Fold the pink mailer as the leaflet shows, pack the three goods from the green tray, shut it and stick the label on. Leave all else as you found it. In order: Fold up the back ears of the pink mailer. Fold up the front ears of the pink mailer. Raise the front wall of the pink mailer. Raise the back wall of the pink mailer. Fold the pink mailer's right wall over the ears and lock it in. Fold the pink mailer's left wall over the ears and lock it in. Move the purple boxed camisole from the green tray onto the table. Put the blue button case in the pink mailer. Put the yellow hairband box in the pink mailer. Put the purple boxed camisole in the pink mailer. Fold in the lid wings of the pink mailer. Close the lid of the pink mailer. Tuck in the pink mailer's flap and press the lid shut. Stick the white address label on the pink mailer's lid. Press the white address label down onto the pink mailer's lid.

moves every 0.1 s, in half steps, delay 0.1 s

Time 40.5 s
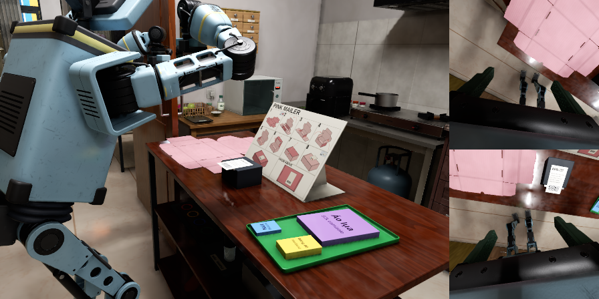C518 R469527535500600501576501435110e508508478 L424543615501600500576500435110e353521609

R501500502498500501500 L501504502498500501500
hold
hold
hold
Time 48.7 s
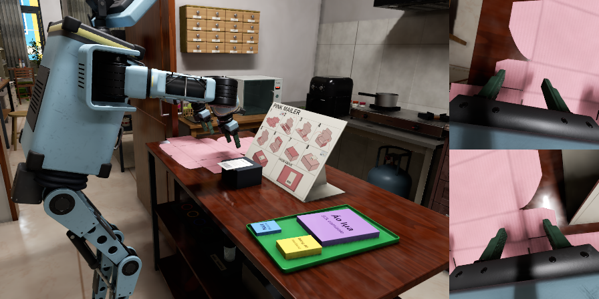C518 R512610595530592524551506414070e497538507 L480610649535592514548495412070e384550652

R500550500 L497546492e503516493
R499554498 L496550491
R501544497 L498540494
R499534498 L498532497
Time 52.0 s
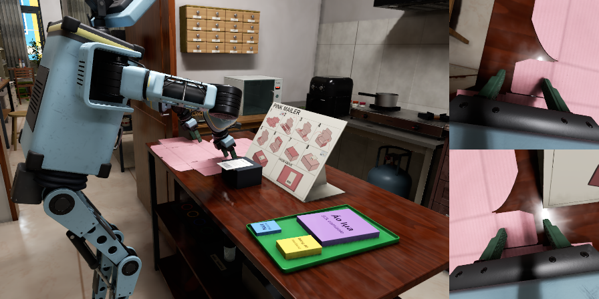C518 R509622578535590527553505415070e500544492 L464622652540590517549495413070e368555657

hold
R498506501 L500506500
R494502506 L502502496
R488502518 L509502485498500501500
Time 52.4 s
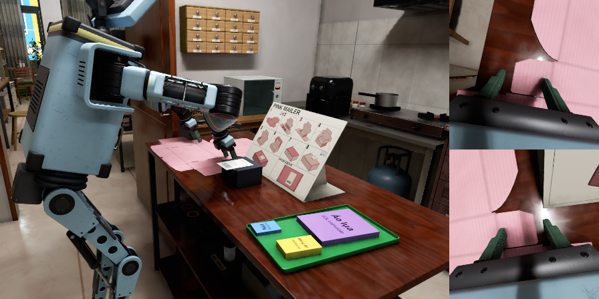C518 R509622578535590526552505415070e500544492 L464622652540590517548496413070e368556657

R482502528 L516502473e520498494
R486502523 L511502481
L505502492
hold
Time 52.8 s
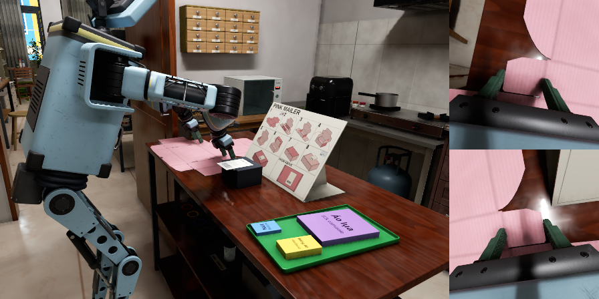C518 R507622581535590526552504415071e500544496 L466622648539590517549496413071e371555656

hold
L504502495
R495502508501500502500 L505502492501500502500
R497498509490506495500 L506498494512494507500
R498492511482510490500 L507492493519488511500
R495484510488506493500 L507488493
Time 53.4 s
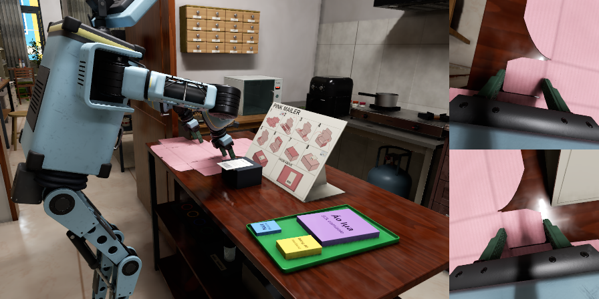C518 R507622581538590519549498413071e498544501 L466621648535590524551503414071e375555655

R494482509500500500500e501484509 L506484491
R496488500508496505500 L501488497492504495500
R500500493513492508500 L497500502487508492500
R502512492515492509500 L494512506485508491500
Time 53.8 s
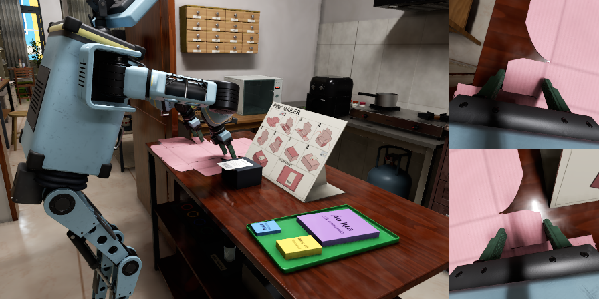C518 R507619581539590519549497413070e499542499 L466619648535590525552504415070e373554656

R501514494513494508500 L495514503487506492500
R497512502508496505500 L501512497492504495500
R493502512504498502500 L507502488496502498500
R492486513507496503500 L506486487493502497500
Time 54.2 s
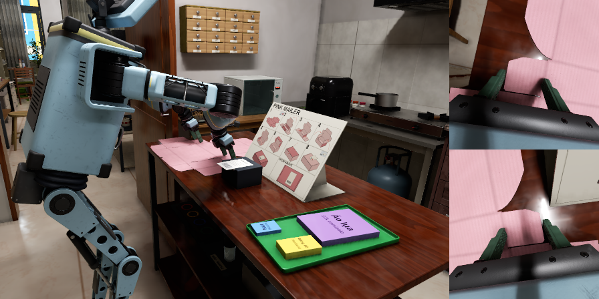C518 R507622581534590527553505415070e500544495 L466622649540590517548495413070e370556656

R490468514512494507500 L506470484488506493500
R486458516515492509500 L510460479486510490500
R491464508513492508500 L504464488487508492500
R494478506509494506500 L502478492491504497500
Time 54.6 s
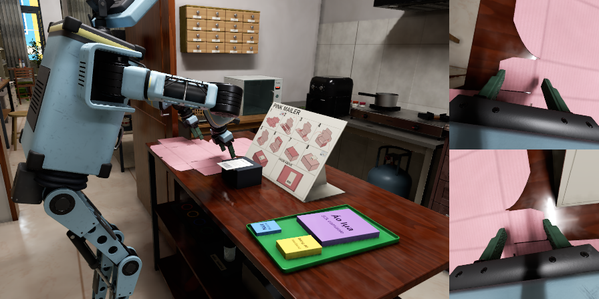C518 R505615583529589535556514418070e501542491 L467615646544589509544487411070e368554658

R499492503 L501492497
hold
hold
R510520486488506493500e498498516 L488518522510494505500
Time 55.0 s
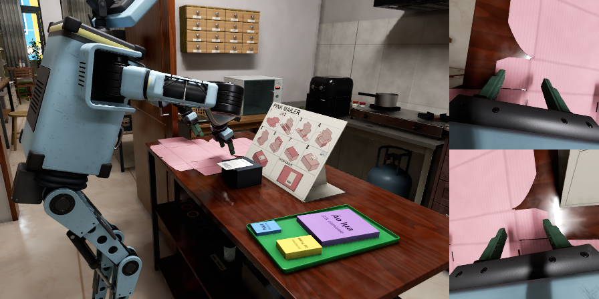C518 R505614584526589538557518420070e501541490 L467613645545589506543484411070e367553658

R521538474480510487500e496502527 L478534540521488510500
R517542479484508489500 L481544536515490509500
R508538490 L490538518e504506495
R497524509 L504524495
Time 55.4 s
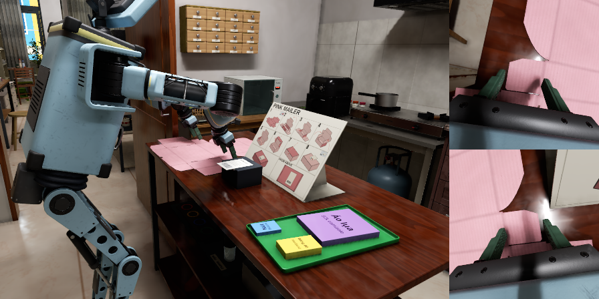C518 R508621580533590527553506416070e500543494 L464621651540590517549495413070e368555657

R486508523 L512508478
R486502519 L509504480
L505504490500500500500
hold
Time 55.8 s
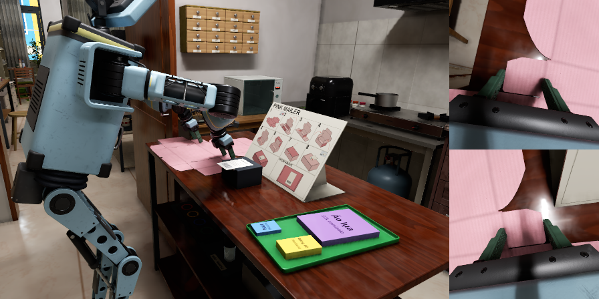C518 R507622582535590526553504415071e499544497 L465622649539590518549496413071e370555656

hold
R494500509497502499500 L505502492502498503500
R495498510493504497500 L505498492509494506500
R495494510492506495500 L507496493512494507500
